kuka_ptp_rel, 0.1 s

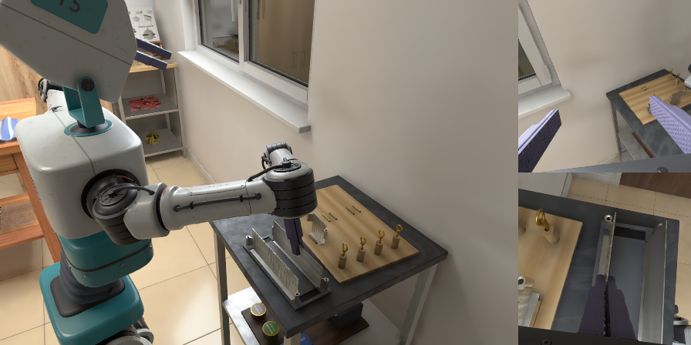R joints 106 42 -115 103 -92 97 155, 444 -310 60, -5 -42 -90, -99 12 0, 3. L joints 99 82 -31 126 -71 80 25, 376 251 464, 78 -46 -42, -51 -86 -1, 128. Torso joints 392. Base. Camera -84 -820 719, 53 68 -50, 79 -61 0

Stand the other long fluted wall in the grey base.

R: PTP_REL {A1 -0.06, A2 -0.15, A3 -0.06, A4 -0.07, A5 -0.07, A6 0.06, A7 0.13}
R: GRIP(21.6)
